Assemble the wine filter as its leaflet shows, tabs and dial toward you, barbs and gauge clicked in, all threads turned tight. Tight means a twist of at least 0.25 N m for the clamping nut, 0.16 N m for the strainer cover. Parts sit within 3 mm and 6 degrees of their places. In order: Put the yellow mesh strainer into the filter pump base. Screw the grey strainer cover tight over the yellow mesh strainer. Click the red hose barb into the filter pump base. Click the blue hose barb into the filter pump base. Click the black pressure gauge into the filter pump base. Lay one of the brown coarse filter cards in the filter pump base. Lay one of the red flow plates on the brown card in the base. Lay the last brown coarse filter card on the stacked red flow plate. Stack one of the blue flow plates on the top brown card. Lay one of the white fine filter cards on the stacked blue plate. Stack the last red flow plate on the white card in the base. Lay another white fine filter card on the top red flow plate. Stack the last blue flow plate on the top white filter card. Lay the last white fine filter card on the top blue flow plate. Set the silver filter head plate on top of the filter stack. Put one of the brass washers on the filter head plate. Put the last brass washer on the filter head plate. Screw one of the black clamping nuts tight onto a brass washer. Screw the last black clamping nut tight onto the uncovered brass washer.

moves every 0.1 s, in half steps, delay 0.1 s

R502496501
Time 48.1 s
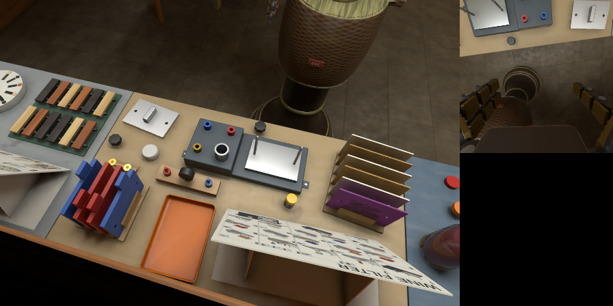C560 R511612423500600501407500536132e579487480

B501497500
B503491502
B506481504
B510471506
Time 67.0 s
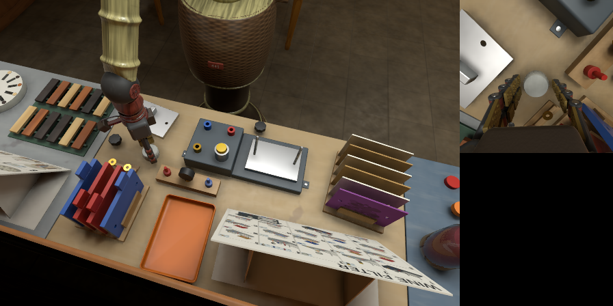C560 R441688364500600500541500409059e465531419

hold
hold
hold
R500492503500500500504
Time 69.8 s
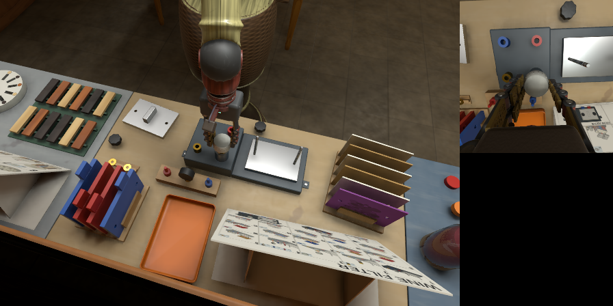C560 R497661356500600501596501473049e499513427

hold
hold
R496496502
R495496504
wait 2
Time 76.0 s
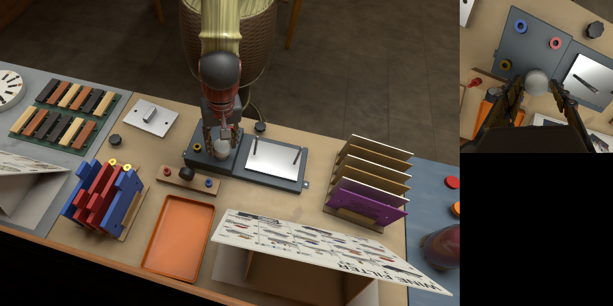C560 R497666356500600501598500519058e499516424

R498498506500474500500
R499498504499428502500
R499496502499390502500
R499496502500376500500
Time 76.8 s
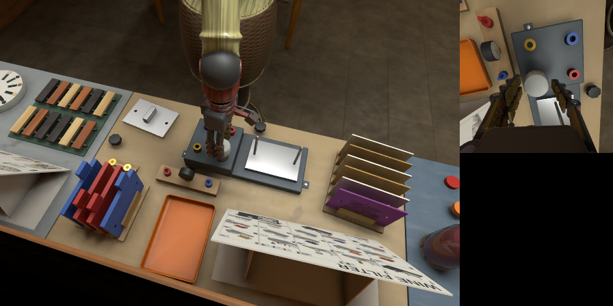C560 R497667356499600500529500596060e499516424

R499498502500376500500
R499498502500376500500
R498496503502376501500
R498496503500376500500
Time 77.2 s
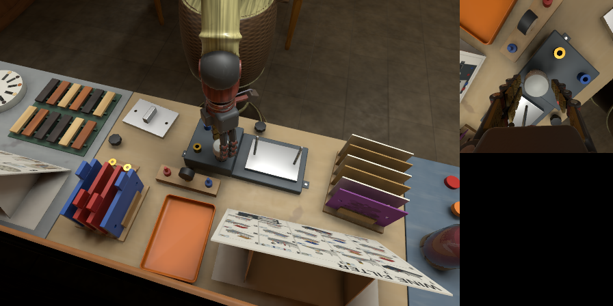C560 R497667356500600500446500584060e499516424

R499496502500376500500
R498496503500376500500
R499496502500374500500
R499496502500374500500
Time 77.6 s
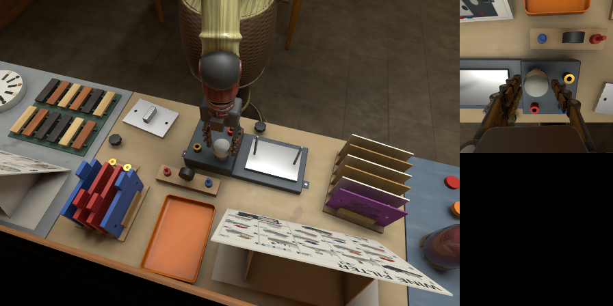C560 R497666356499600501401499512060e499516424

R499498502500376500500
R499496502500376500500
R499496504500376500500
R499496502498376499500
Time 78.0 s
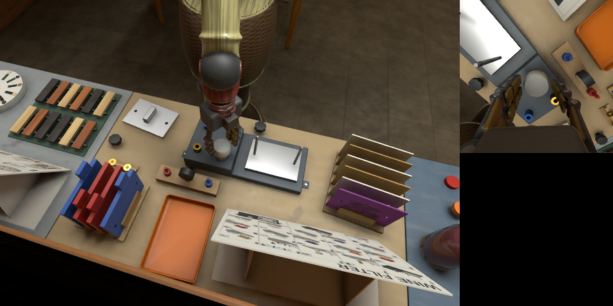C560 R497667356499600501427500431060e499516424

R499498502498376499500
R499496502500376500500
R498496503499402502500
R499496502500448500500
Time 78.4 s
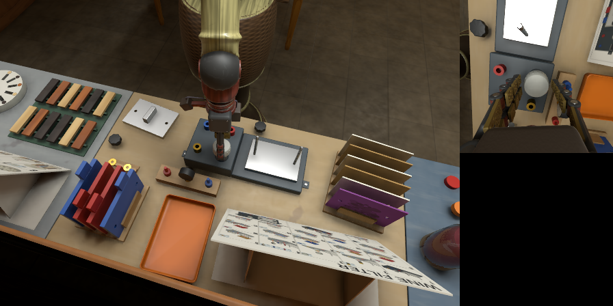C560 R497667356500600501506501400060e499516424

hold
hold
hold
R498496503500500500482
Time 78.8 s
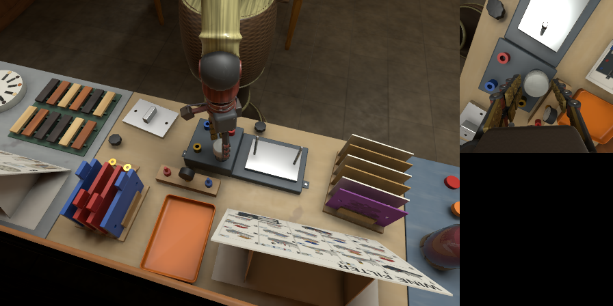C560 R497667356499600501529501404060e499516424

hold
hold
hold
hold
hold
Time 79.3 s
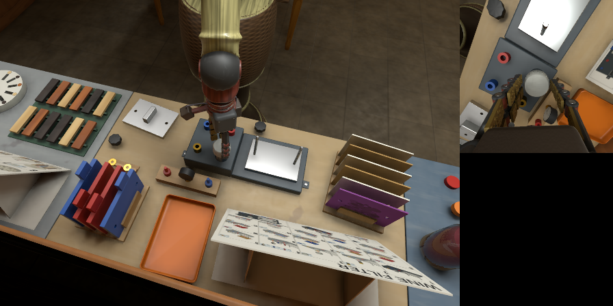C560 R497666356499600501529501404051e499516424

hold
hold
hold
R499498504498500499504
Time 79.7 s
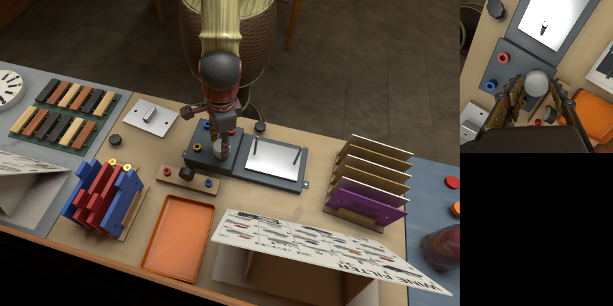C560 R497666356499600501529501404049e499516424

R499498504498526499500
R500498503500574500500
R500498503500610500500
R499498504498622499500
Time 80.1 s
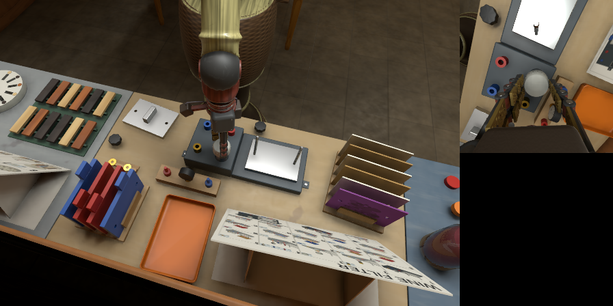C560 R497666356499600501508501400049e499516424

R499498504498624499500
R500498503500626500500
R500498503500626500500
R500498503499624502500
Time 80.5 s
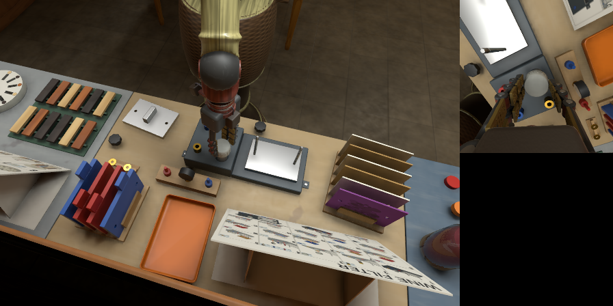C560 R497667356500600501429500430049e499516424

R500498503500624500500
R500498503500624500500
R500498503499624502500
R498498503500626500500
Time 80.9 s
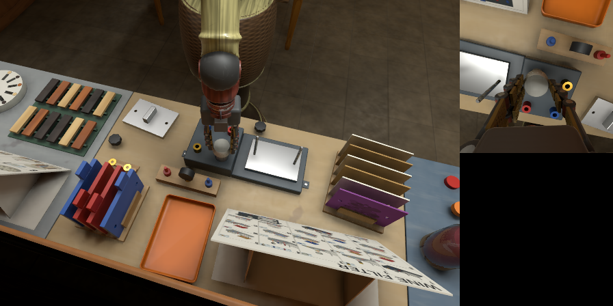C560 R497667356500600501400500509049e499516424

R498498503500626500500
R500498503500624500500
R500498503500624500500
R500498503500624500500
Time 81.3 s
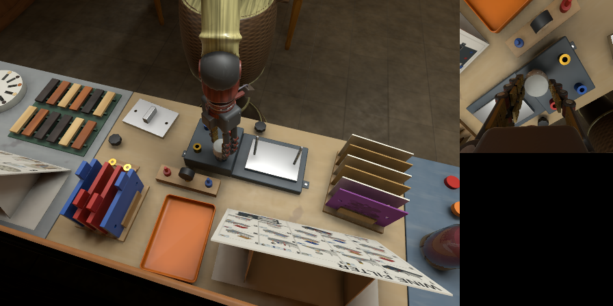C560 R497667356500600501443499582049e499516424

R499498504500624500500
R498498503500624500500
R498498503500626500500
R499498504500626500500
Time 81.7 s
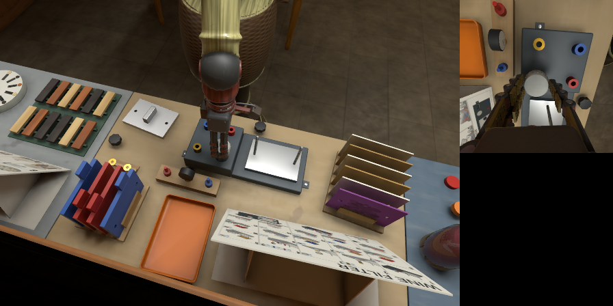C560 R497667356499600501527500596049e499517424

R499498504500624500500
R499498504500624500500
R499498504500598500500
R499498504500552500500
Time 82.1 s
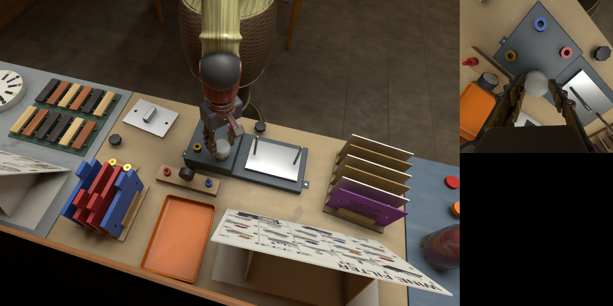C560 R497667356499600500591500541049e499517424

R499498504500516500500
hold
hold
R499498504500500500511
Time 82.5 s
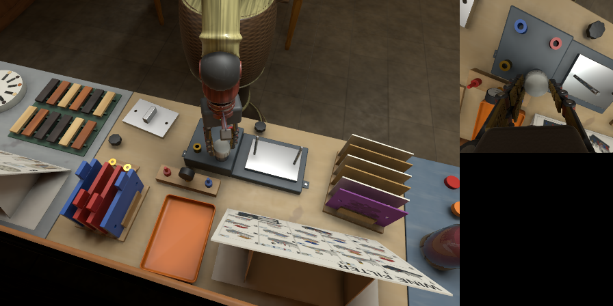C560 R497667356499600501598501518049e499517424

hold
hold
R499498504500498500500
hold
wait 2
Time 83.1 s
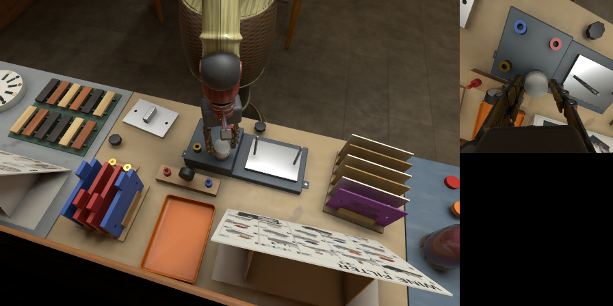C560 R497667356499600501598501519056e499517424

hold
R497496500500474500500
R499496502500428500500
R499496502500392500500
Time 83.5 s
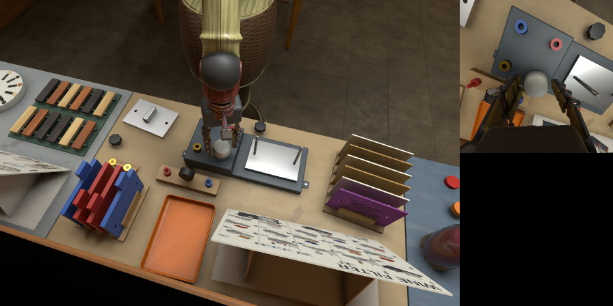C560 R497667356499600501597501524060e499517424

R499496502500380500500
R499496502500378500500
R499496502500378500500
R498496503500378500500
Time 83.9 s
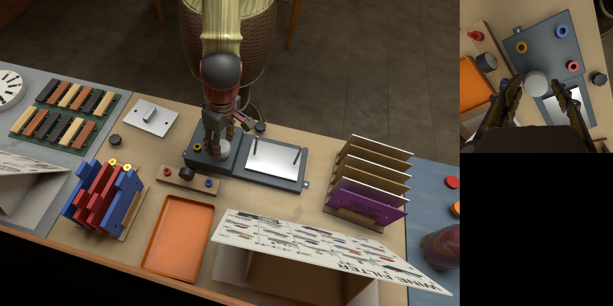C560 R497667356499600501551500586060e499517424

R498496503500378500500
R498496503500378500500
R499498502500378500500
R499498502500378500500
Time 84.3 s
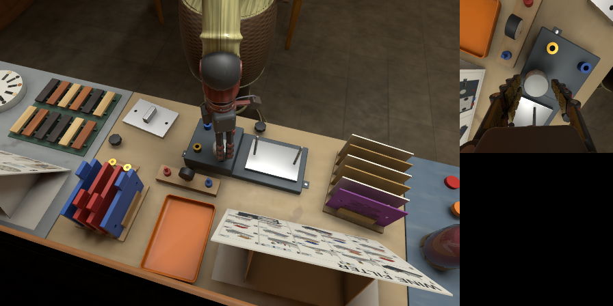C560 R497667356499600500468499595060e499517424

R499498502500378500500
R498496503500378500500
R498496503500378500500
R498496503500376500500
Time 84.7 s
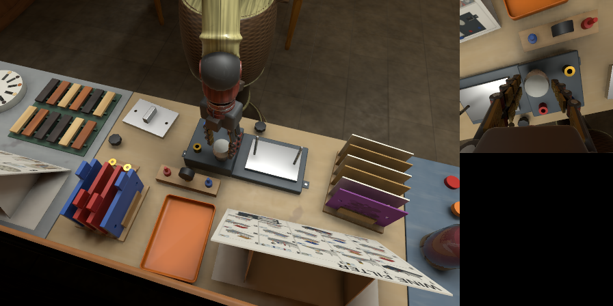C560 R497667356499600500407499537060e499517424

R499496502500376500500
R500496503500378500500
R500496503500378500500
R499496502499378502500
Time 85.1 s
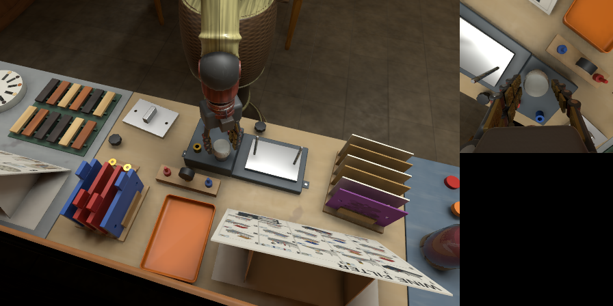C560 R497667356500600501412500453060e499517424

R499498502499378502500
R498498503500378500500
R498496503500378500500
R499496502500404500500
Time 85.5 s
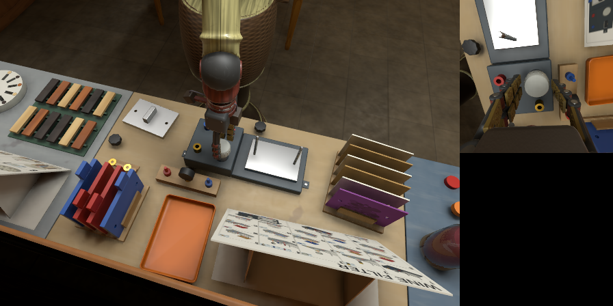C560 R497667356499600501478500403060e499517424

R499496502500450500500
R500498503500484500500
R499496502
hold
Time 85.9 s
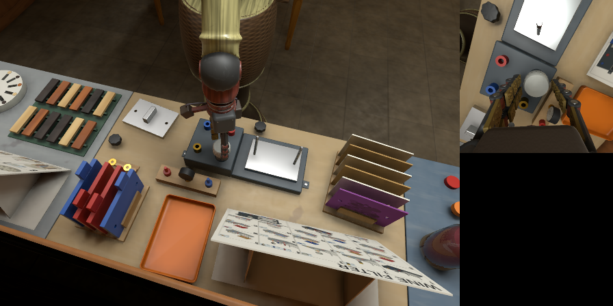C560 R497667356499600501522501402060e499517424

hold
R498496503500502500482
hold
hold
hold
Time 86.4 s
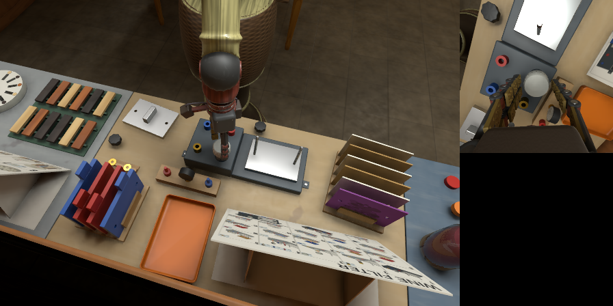C560 R497667356499600501521501402060e499517424

hold
hold
hold
hold
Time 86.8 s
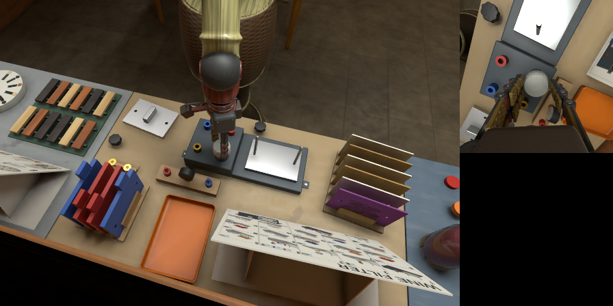C560 R497667356499600501521501402050e499517424

hold
R499498504500500500504
R499498504500526500500
R499498504500570500500
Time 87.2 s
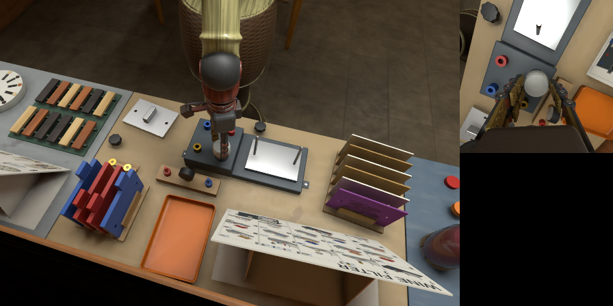C560 R497667356499600501521501402049e499517424

R498498503500606500500
R499498504500620500500
R499498504500624500500
R499498504500624500500
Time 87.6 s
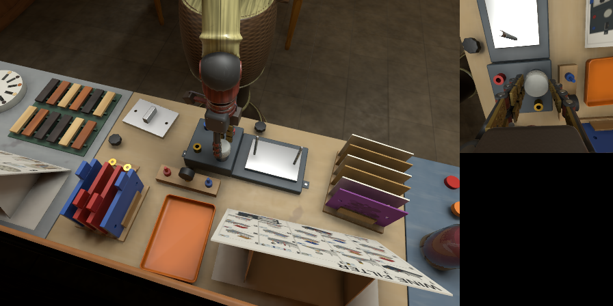C560 R497667356499600501459500409049e499517424

R499498504498622499500
R499498504498622499500
R499498504500622500500
R499498504500622500500
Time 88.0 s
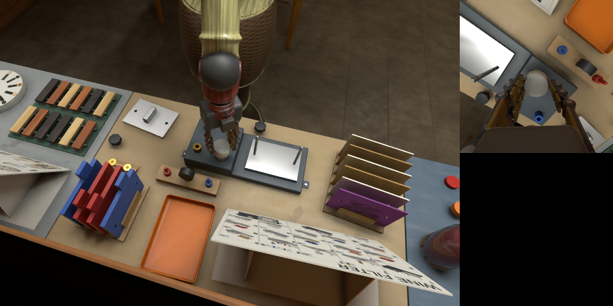C560 R497667356500600500404500471049e499517424

R499498504500622500500
R499498504500624500500
R500498503500624500500
R500498503500622500500
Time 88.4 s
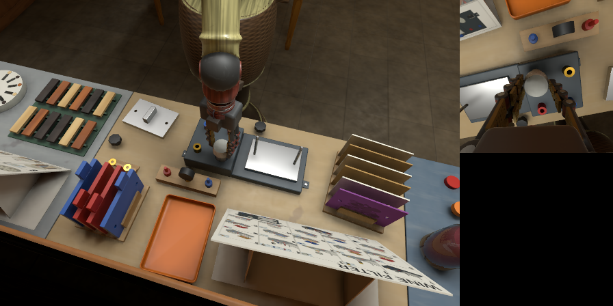C560 R497667356499600500416499554049e499517424

R500498503500622500500
R500498503500622500500
R500498503500622500500
R500498503498622499500
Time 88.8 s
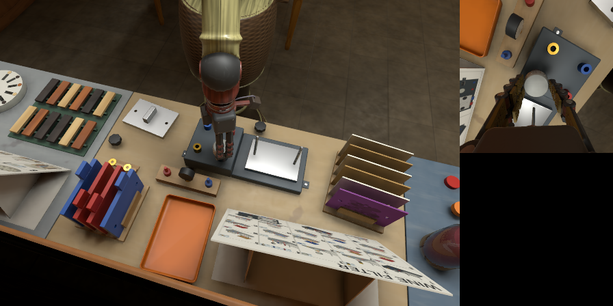C560 R497667356499600501486499599049e499517424

R500498503498622499500
R499498502500624500500
R499498502500624500500
R499498502498622499500
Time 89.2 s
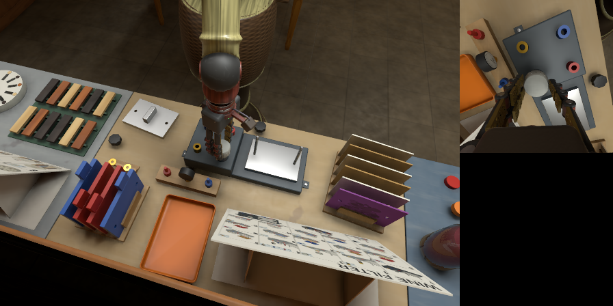C560 R497667356499600501566500575049e499517424

R499498502498596499500
R499498502500552500500
hold
hold
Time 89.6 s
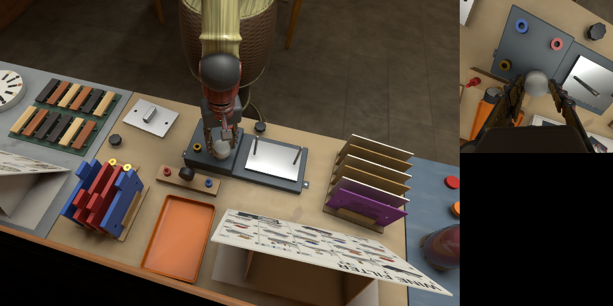C560 R497668356499600501598500519049e499517424

hold
R498498503500500500511
hold
hold
hold
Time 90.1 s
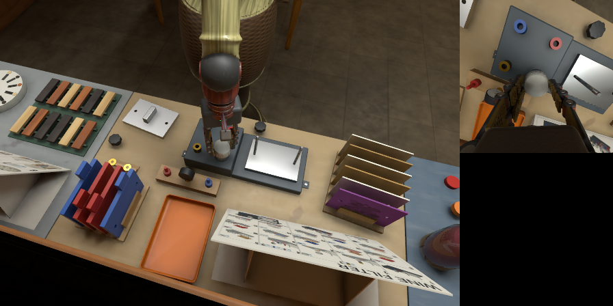C560 R497668356499600501598500518051e499517424

R499496502
hold
R500496503500474500500
R500496503500430500500
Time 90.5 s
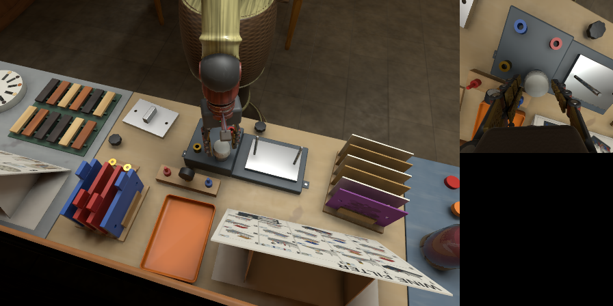C560 R497668356499600501598500519060e499517424

R499496502498396499500
R499496502498384499500
R498496503500382500500
R498496503500382500500
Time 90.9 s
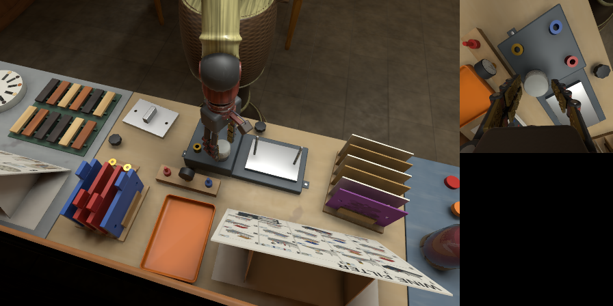C560 R497668356500600500562500579060e499517424

R499496502500382500500
R499496502500382500500
R498496503500382500500
R498498503500384500500
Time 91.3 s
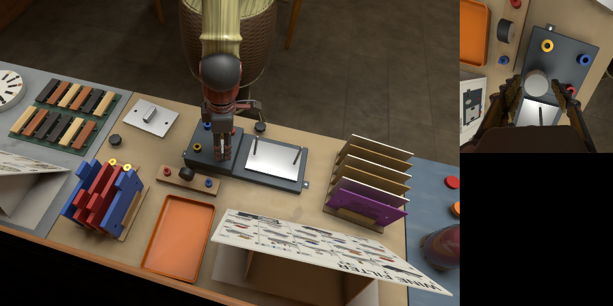C560 R497668356499600501483499599060e499517424

R498498503500384500500
R499496502500382500500
R499496502500382500500
R499496502500382500500
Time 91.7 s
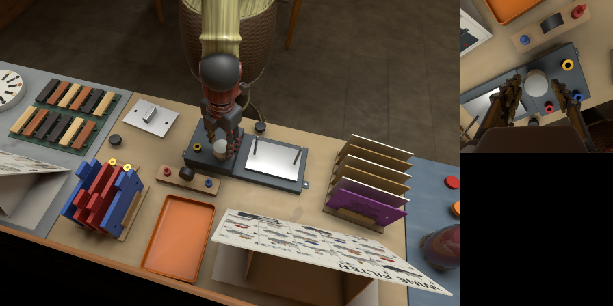C560 R497668356499600501416499555060e499517424

R498498503500382500500
R499496502500382500500
R499496502500382500500
R500496503500382500500
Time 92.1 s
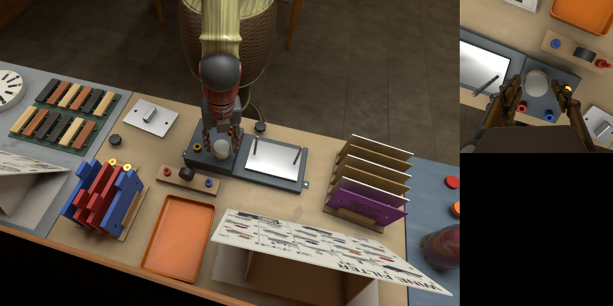C560 R497668356499600501403500475060e499517424

R499498504500382500500
R498496503500382500500
R499496502500382500500
R499496502500384500500
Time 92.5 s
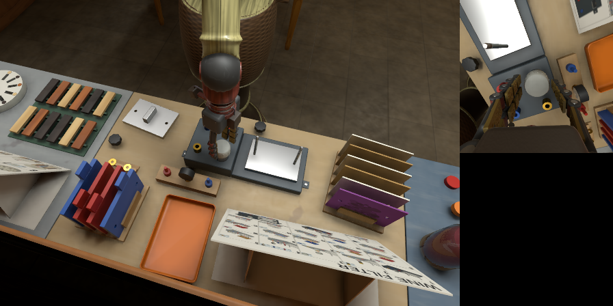C560 R497668356499600501453501412060e499517424

R499498502500408500500
R499496502498452499500
R499496502498486499500
hold
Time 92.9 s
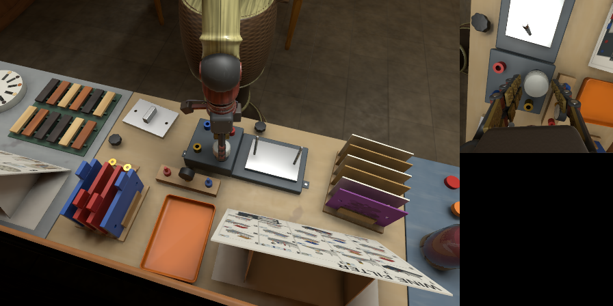C560 R497668356500600501504501400060e499517424

hold
R498498503500500500482
hold
hold
hold
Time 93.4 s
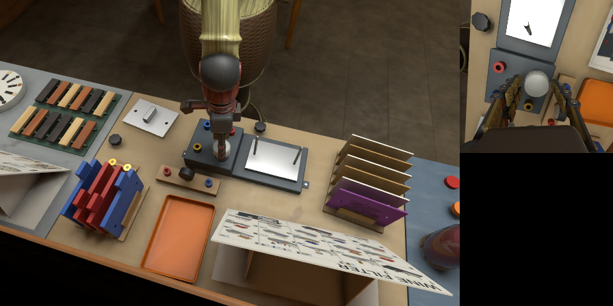C560 R497668356499600501504501400057e499517424

hold
hold
hold
hold
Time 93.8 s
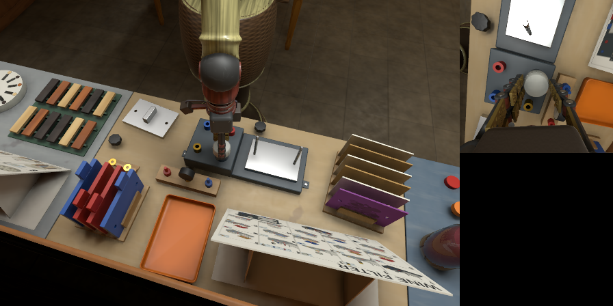C560 R497668356500600501504501400049e499517424

R500496503500500500504
hold
R499496504500524500500
R499496504500564500500
